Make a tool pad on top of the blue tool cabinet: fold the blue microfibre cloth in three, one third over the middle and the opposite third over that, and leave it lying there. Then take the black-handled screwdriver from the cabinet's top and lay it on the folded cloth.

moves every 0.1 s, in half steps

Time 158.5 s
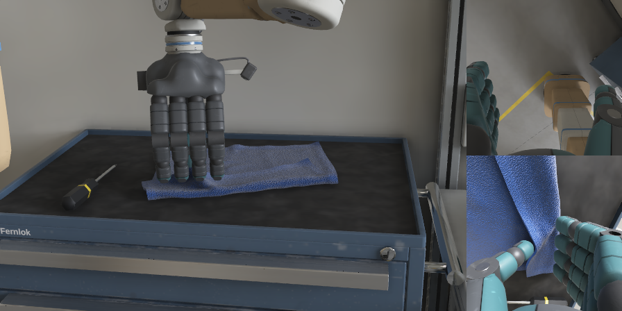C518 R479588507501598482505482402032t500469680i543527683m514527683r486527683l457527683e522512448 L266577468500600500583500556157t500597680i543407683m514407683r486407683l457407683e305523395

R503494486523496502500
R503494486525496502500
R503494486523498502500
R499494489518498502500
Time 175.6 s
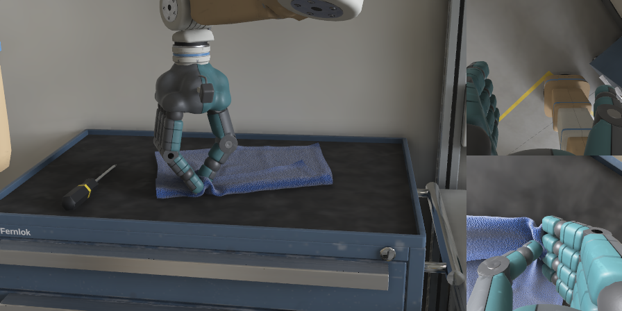C518 R480592508499600492403497476000t500484681i543507684m514508684r486508684l457507684e525510444 L266576468499600500583500556157t500597680i543407683m514407683r486407683l457407683e305523395

R499484497502502501500
R499472497504504501500
R501468496504506501500
R501468496504506501500
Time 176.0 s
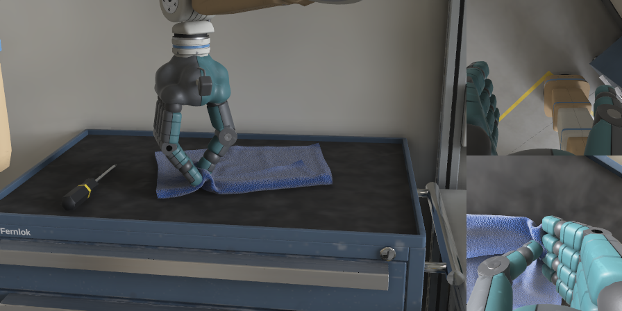C518 R480588508498600494402497478000t500484681i543507684m514508684r486508684l457507684e528504444 L266576468499600500583500556157t500597680i543407683m514407683r486407683l457407683e305523395

R501468496504504501500
R499472496502504501500
R501482496
hold
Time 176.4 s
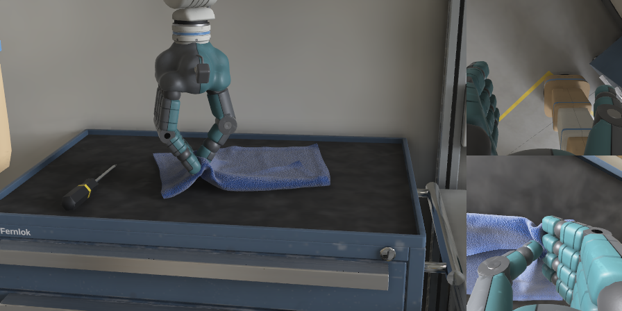C518 R480584508497600495402497481000t500484681i543507684m514508684r486508684l457507684e530497445 L266576468500600500583500556157t500597680i543407683m514407683r486407683l457407683e305523395

hold
hold
hold
R499496497502500501500t500528485i500490495m500490495r500490495l500491495
R497498497t500512493i500502498m500502498r500502498l500502498
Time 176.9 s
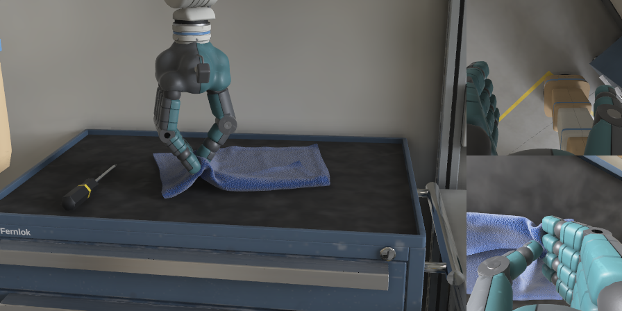C518 R480584508497600496402496481000t500484681i543507684m514508684r486508684l457507684e530497445 L266576468499600500583500556157t500597680i543407683m514407683r486407683l457407683e305523395

R498500495502500501500t500493498i500515499m500515499r500515499l500515499
R499498496504500501500t500485499i500519500m500519500r500519500l500519500
R499498496t500482501m500518501r500518501
R499500496503500499500t500486501m500510501r500510501
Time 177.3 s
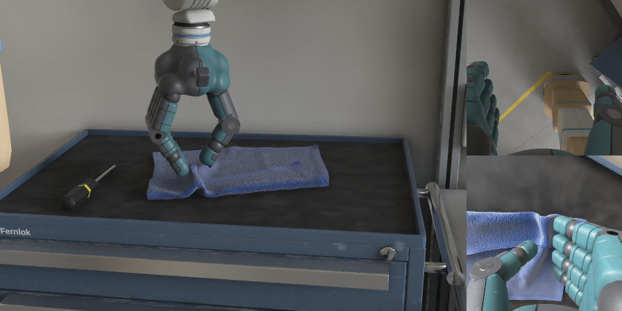C518 R479584508496600498402496481027t500473680i543526683m514526683r486526683l457526683e530497444 L266576468499600500583500556157t500597680i543407683m514407683r486407683l457407683e305523395

R498500495t500493500m500503500r500503500
R499498496502500501500t500498500
R499500496
R499500496502500501500
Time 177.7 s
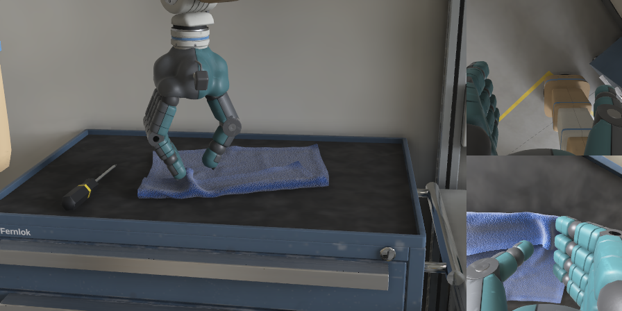C518 R479585508496600499402496481032t500469680i543527683m514527683r486527683l457527683e530498444 L266576468499600500583500556157t500597680i543407683m514407683r486407683l457407683e305523395

R499500496
R499498496503500499500
hold
R499496496
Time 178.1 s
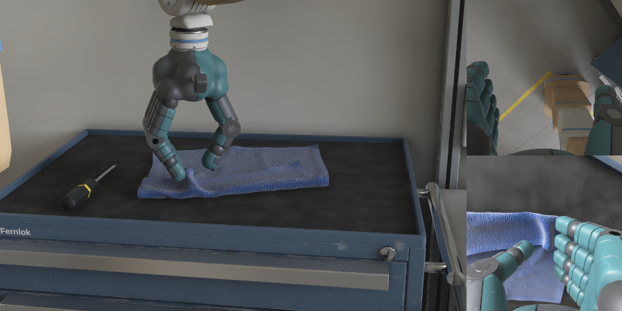C518 R479586508497600500402497481032t500469680i543527683m514527683r486527683l457527683e530498443 L266576468499600500583500556157t500597680i543407683m514407683r486407683l457407683e305523395

hold
hold
R497500497499500502500
R495506496497500503500
R495508496495500502500
